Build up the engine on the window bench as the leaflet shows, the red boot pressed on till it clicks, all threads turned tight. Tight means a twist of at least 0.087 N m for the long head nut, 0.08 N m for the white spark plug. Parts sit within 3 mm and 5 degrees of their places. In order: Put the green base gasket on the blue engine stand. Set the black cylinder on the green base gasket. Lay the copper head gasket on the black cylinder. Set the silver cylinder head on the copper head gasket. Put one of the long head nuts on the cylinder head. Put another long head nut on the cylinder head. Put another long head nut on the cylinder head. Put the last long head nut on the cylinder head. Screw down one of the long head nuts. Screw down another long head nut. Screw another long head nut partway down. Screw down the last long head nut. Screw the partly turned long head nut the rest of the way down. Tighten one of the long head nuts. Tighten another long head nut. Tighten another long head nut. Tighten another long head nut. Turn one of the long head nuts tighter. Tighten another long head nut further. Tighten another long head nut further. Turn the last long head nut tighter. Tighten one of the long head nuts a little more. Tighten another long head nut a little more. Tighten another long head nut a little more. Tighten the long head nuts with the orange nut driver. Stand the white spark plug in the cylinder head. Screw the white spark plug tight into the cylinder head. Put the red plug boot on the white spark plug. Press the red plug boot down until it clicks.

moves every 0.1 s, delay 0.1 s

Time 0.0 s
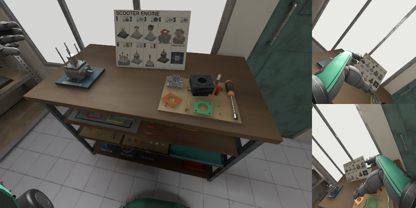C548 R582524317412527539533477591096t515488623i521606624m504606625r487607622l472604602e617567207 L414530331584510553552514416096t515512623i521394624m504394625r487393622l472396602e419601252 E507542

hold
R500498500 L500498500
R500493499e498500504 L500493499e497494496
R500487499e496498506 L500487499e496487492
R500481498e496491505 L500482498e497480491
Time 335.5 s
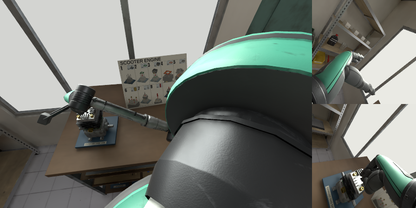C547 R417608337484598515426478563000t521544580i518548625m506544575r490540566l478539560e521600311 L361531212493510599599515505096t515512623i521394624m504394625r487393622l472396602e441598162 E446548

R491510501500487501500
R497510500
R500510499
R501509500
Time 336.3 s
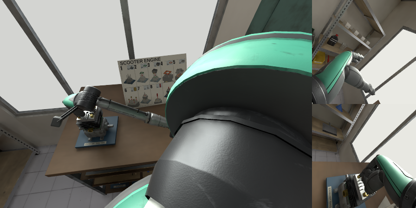C547 R413613338480597513417476551000t521544580i518547624m506544575r490540566l478539560e524599314 L361531212493510599599515505096t515512623i521394624m504394625r487393622l472396602e441598163 E446548

R501520501498505498500
R501520501498511497500i500501500
R501520500498518497500e490507484
R501521500498523497500
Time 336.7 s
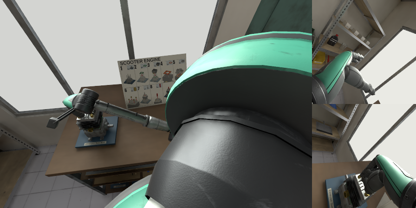C547 R413614338480597515423475559000t521544580i518546624m506544575r490540566l478539560e522600312 L361531212493510599599515505096t515512623i521394624m504394625r487393622l472396602e441598163 E446548

R501521500498525497500
R501521499497525496500i499504501e481503485
R501521499497525496500e481497498
R501520500498523497500i499502501e482494505
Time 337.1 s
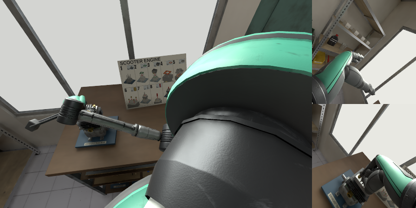C547 R413613338486597520449476583000t521544580i517546624m506544575r490540566l478539560e514601305 L361531212493510599599515505096t515512623i521394624m504394625r487393622l472396602e441598163 E446548

R501514501498515497500i499502501e489493510
R501507501e495493514
R501502502i499503501e498494510
R501496501e498497505
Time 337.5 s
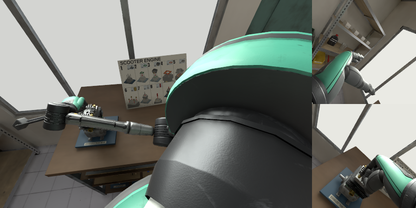C547 R414613337491597521464477591000t521544580i517548624m506544575r490540566l478539560e509598309 L361531212493510599599515505096t515512623i521394624m504394625r487393622l472396602e441598163 E446548

R501492501i499503501
R501490500i500501500
R501492499i500498499
hold
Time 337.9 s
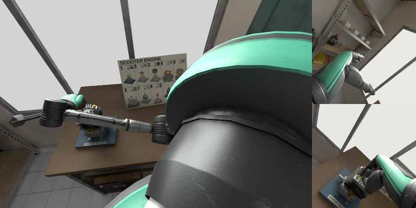C547 R414610337492598520464478591000t521544580i517550625m506544575r490540566l478539560e508597310 L361531212493510599599515505096t515512623i521394624m504394625r487393622l472396602e441598162 E446548

Ri500498500
Ri500498499
R500500501500498500500i500498500
R500499501500486500500i500499500
R501499501500472500500i500499500
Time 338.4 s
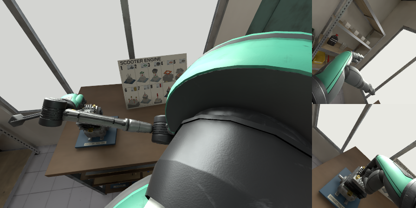C547 R414610337492598520463478590000t521544580i517547624m506544575r490540566l478539560e508597310 L361531212493510599599515505096t515512623i521394624m504394625r487393622l472396602e441598162 E446548

R501500501500466500500i500501500
R501499501501465501500
R501499501500464501500e532486528
R500500501500466501500
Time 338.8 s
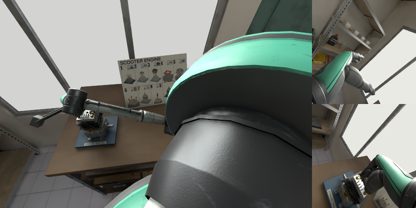C547 R414610337484598515427478565000t521544580i518546624m506544575r490540566l478539560e520595318 L361531212493510599599515505096t515512623i521394624m504394625r487393622l472396602e441598162 E446548

R500503501500479501500i500502501
R500507500
R500509499
R500509499
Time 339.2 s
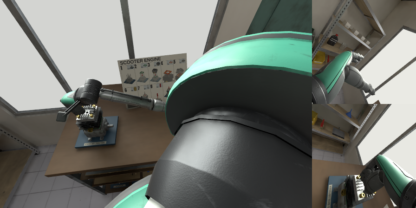C547 R414611337480598509410478539000t521544580i518547624m506544575r490540566l478539560e528591325 L361531212493510599599515505096t515512623i521394624m504394625r487393622l472396602e441598162 E446548

R500509500
R500512500
R501516500i499500500
R501519500
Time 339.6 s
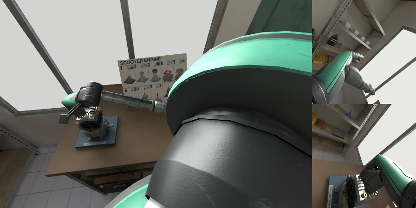C547 R413613337478597509411477539000t521544580i518547624m506544575r490540566l478539560e528592325 L361531212493510599599515505096t515512623i521394624m504394625r487393622l472396602e441598163 E446548

R501520501499506497500
R500520501498513497500
R500520500498522497500
R500521499498528497500
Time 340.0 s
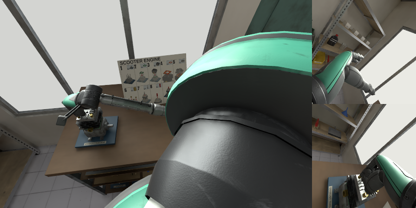C547 R413613338478597511415475546000t521544580i517547624m506544575r490540566l478539560e527594323 L361531212493510599599515505096t515512623i521394624m504394625r487393622l472396602e440598163 E446548

R500521498498531496500i500501500
R500522499497531496500
R500522499497531497500i500501500e472505476
R500520499497529497500i499501500e473499486
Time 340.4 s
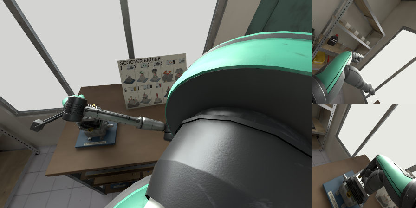C547 R413613338484597519442475578000t521544580i517548624m506544575r490540566l478539560e516599312 L361531212493510599599515505096t515512623i521394624m504394625r487393622l472396602e440598163 E446548

R500514499498519497500e482495499
R500507500i499501500e492496504
R501501501i499501500
R501496500
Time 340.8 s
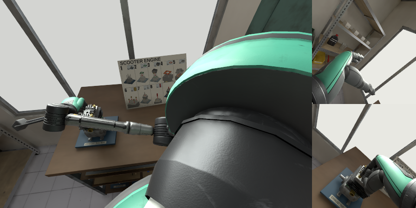C547 R413613337491597522465476591000t521544580i517547624m506544575r490540566l478539560e508598309 L361531212493510599599515505096t515512623i521394624m504394625r487393622l472396602e441598163 E446548

R501491500499500499500
R500489500i500501500
R500493499
hold
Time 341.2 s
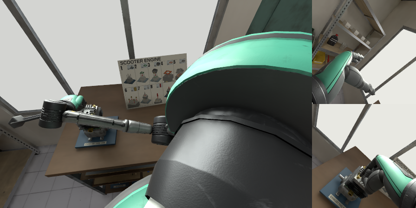C547 R414610337492598520465478591000t521544580i517546624m506544575r490540566l478539560e507597309 L361531212493510599599515505096t515512623i521394624m504394625r487393622l472396602e441598162 E446548

R500499500i500501500
hold
R500500501500498500500
R500500501500485500500i500501500
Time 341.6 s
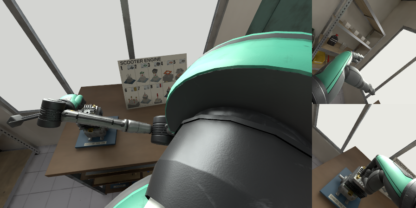C547 R414610336492598520465478591000t521544580i518545624m506544575r490540566l478539560e507597309 L361531212493510599599515505096t515512623i521394624m504394625r487393622l472396602e441598162 E446548

R501499502500472500500
R502499503501466501500
R501499504501464501500i499503501e535490528
R500500504500464500500
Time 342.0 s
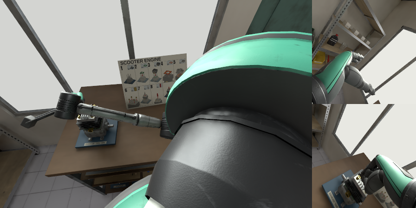C547 R414610337486598517436478574000t521544580i518545623m506544575r490540566l478539560e517597315 L361531212493510599599515505096t515512623i521394624m504394625r487393622l472396602e441598162 E446548

R500500503500466500500i500502501
R500502502500479501500i500502501
R500506501500492501500
R500509500
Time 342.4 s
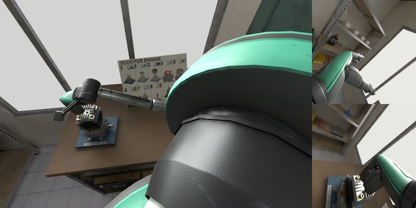C547 R414611338481598509411479539000t521544580i518547624m506544575r490540566l478539560e527591325 L361531212493510599599515505096t515512623i521394624m504394625r487393622l472396602e441598162 E446548

R500509500
R500509500
R500511500
R501514500i499502501
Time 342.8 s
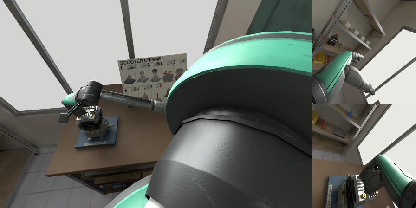C547 R413614338480597509410478538000t521544580i518546624m506544575r490540566l478539560e528591325 L361531212493510599599515505096t515512623i521394624m504394625r487393622l472396602e441598162 E446548

R501518500499501499500
R501518501499507498500i499504501
R501519500498513497500
R501519500498521497500
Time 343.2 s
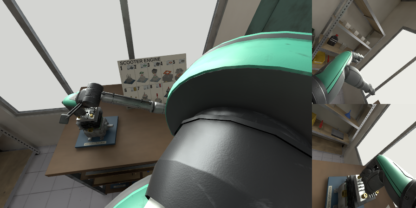C547 R413614338478597510412476541000t521544580i518546624m506544575r490540566l478539560e527592324 L361531212493510599599515505096t515512623i521394624m504394625r487393622l472396602e441598163 E446548

R501520500498528497500i499505502
R501520500498531497500i499506502
R502520499498531497500i499505502e475510475
R501521500498531497500i499504501
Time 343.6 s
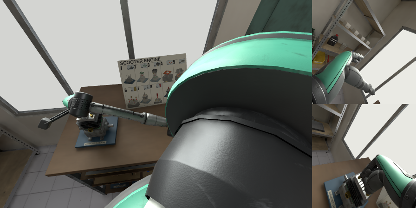C547 R413613338482597516433476570000t521544580i517546624m506544575r490540566l478539560e519598315 L361531212493510599599515505096t515512623i521394624m504394625r487393622l472396602e441598163 E446548

R500520501498529496500i499504501e472501484
R501514501498519496500e482496498
R501507502i499502501e493495505
R501501503
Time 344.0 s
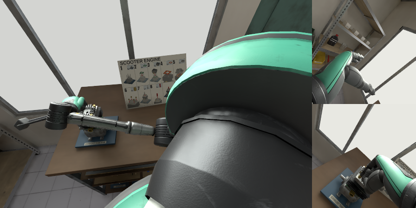C547 R413613338490597521464476590000t521544580i517549625m506544575r490540566l478539560e509598310 L361531212493510599599515505096t515512623i521394624m504394625r487393622l472396602e441598163 E446548

R502496502
R502491501
R501489500i499502501
R500493500i500499500
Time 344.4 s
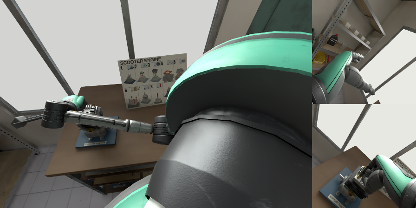C547 R414612337492598520464478591000t521544580i517549625m506544575r490540566l478539560e508597310 L361531212493510599599515505096t515512623i521394624m504394625r487393622l472396602e441598162 E446548

hold
hold
hold
R507495508500489500500
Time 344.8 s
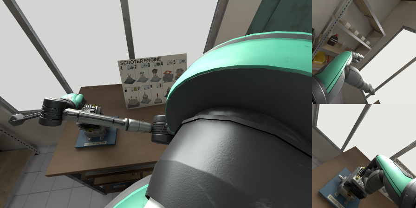C547 R414610337492598520464478591000t521544580i517548625m506544575r490540566l478539560e507597310 L361531212493510599599515505096t515512623i521394624m504394625r487393622l472396602e441598162 E446548

R513491515500477500500
R516491519500472501500
R517494519501472501500e544490527
R516498519501472501500e544485527
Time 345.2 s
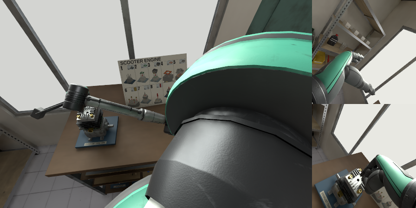C547 R419607343486598517437479575000t521544580i517548625m506544575r490540566l478539560e519596317 L361531212493510599599515505096t515512623i521394624m504394625r487393622l472396602e441598162 E446548

R515502518500471500500
R514506518500471500500
R513508517500474501500
R509509512500484501500
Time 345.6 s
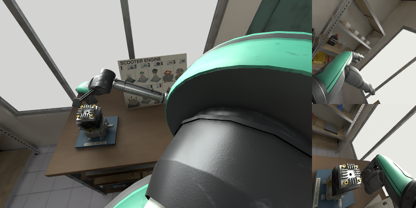C547 R425609351481598510412479542000t521544580i517548625m506544575r490540566l478539560e536588328 L361531212493510599599515505096t515512623i521394624m504394625r487393622l472396602e441598162 E446548

R504509505
R500510500
R499509499
R500509500
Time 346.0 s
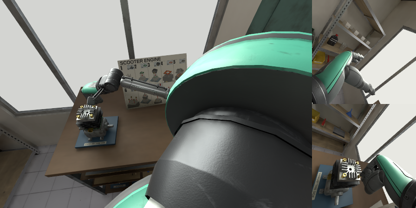C547 R426613352479598508409478534000t521544580i517548625m506544575r490540566l478539560e541585330 L361531212493510599599515505096t515512623i521394624m504394625r487393622l472396602e441598162 E446548

R500511500
R501514500
R501518500499501499500i500501500
R501519500499505498500
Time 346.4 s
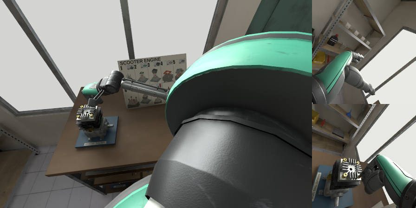C547 R426614353477597509409476534000t521544580i517547624m506544575r490540566l478539560e541586330 L361531212493510599599515505096t515512623i521394624m504394625r487393622l472396602e441598163 E446548

R501519500498511497500i500499500
R501520500498518497500i500500501
R501520499498523497500i500499500
R502520499498525497500i500501500
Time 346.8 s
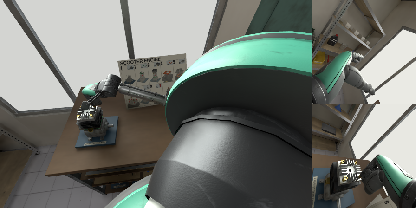C547 R425614353478597513418475551000t521544580i517547624m506544575r490540566l478539560e539590326 L361531212493510599599515505096t515512623i521394624m504394625r487393622l472396602e441598163 E446548

R501520500497526497500i500501500
R501520500497526497500i500501500
R501520500497526497500i500501500
R501520499497526497500e475509482
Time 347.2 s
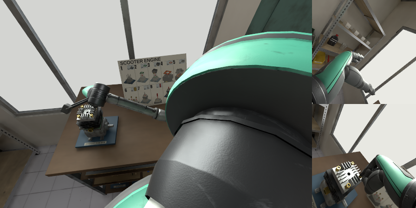C547 R425614353484597519442475577000t521544580i518547624m506544575r490540566l478539560e530597317 L361531212493510599599515505096t515512623i521394624m504394625r487393622l472396602e441598163 E446548

R501520499497524497500i499501500
R501520499498516497500
hold
hold
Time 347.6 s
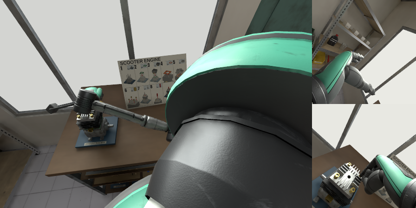C547 R426614353489597522465475591000t521544580i518546624m506544575r490540566l478539560e521600311 L361531212493510599599515505096t515512623i521394624m504394625r487393622l472396602e441598163 E446548

hold
R501511501
R501504501
R501498501
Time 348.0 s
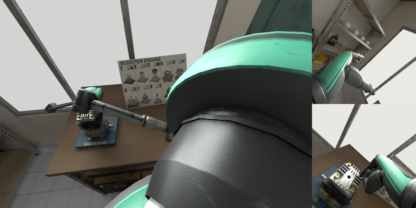C547 R426614352490597521465477591000t521544580i518546624m506544575r490540566l478539560e520600311 L361531212493510599599515505096t515512623i521394624m504394625r487393622l472396602e441598163 E446548

R502493500
R502489500
R502488500
R500493499i500501500
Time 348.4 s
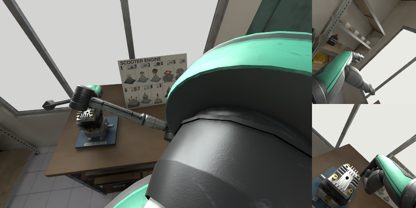C547 R427611352492598521465478591000t521544580i518545624m506544575r490540566l478539560e519599311 L361531212493510599599515505096t515512623i521394624m504394625r487393622l472396602e441598162 E446548

hold
hold
Ri500501500
R501499500500497500500
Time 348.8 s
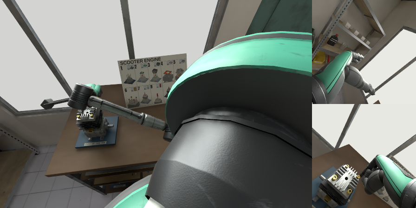C547 R426610352492598521465478591000t521544580i518545623m506544575r490540566l478539560e519599311 L361531212493510599599515505096t515512623i521394624m504394625r487393622l472396602e441598162 E446548

R501499501500484500500
R500500503500470499500i499503501
R500500503500463500500
R500499503501461501500i500502501e537483527
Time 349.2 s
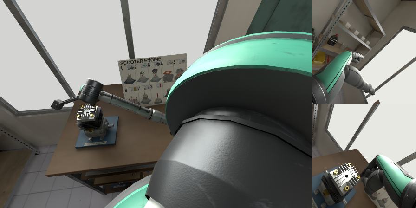C547 R426610352487598517440479577000t521544580i518545624m506544575r490540566l478539560e525598315 L361531212493510599599515505096t515512623i521394624m504394625r487393622l472396602e441598163 E446548

R500499503501461501500
R500500502500461500500i500502501
R499499502500461500500
R498500503500464500500
